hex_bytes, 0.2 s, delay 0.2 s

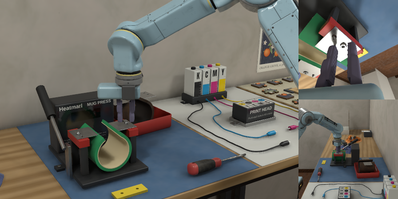R -50 365 982, 0 100 0, 100 0 1, 18. Camera 497, 0 31 95, 100 0 0

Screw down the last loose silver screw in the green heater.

82D7FA8237FC80A333C07
